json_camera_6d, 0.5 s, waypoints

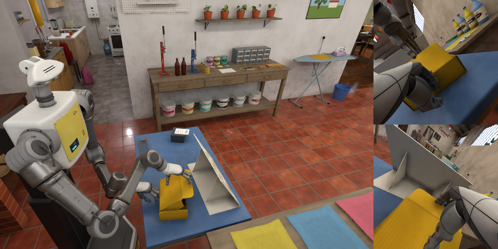R -48 311 1138, 12 83 55, 99 -15 1, 104, tips 9 -10 133, 25 109 136, 7 113 135, -11 113 131. L -197 433 1185, 41 76 50, -91 35 21, 24, tips 15 -30 134, 25 -71 135, 7 -71 135, -11 -71 132. Base. Camera 1821, 0 -84 -54
{"right": {"position": [-0.048, 0.311, 1.138], "rotation": [-0.087, -0.539, 0.838, 0.989, -0.150, 0.006], "gripper": 0.104, "thumb": [0.009, -0.010, 0.133], "index": [0.025, 0.109, 0.136], "middle": [0.007, 0.113, 0.135], "ring": [-0.011, 0.113, 0.131]}, "left": {"position": [-0.197, 0.433, 1.185], "rotation": [0.014, 0.541, -0.841, -0.913, 0.349, 0.210], "gripper": 0.024, "thumb": [0.015, -0.030, 0.134], "index": [0.025, -0.071, 0.135], "middle": [0.007, -0.071, 0.135], "ring": [-0.011, -0.071, 0.132]}, "base": [0.000, 0.000, 0.000]}

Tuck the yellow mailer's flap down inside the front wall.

{"right": {"position": [-0.066, 0.309, 1.135], "rotation": [-0.087, -0.542, 0.836, 0.967, -0.249, -0.061], "gripper": 0.104, "thumb": [0.009, -0.010, 0.133], "index": [0.025, 0.112, 0.135], "middle": [0.007, 0.112, 0.135], "ring": [-0.011, 0.113, 0.132]}, "left": {"position": [-0.198, 0.434, 1.185], "rotation": [0.014, 0.542, -0.840, -0.913, 0.350, 0.210], "gripper": 0.024, "thumb": [0.015, -0.031, 0.134], "index": [0.025, -0.071, 0.135], "middle": [0.007, -0.071, 0.135], "ring": [-0.011, -0.072, 0.132]}, "base": [0.000, 0.000, 0.000]}
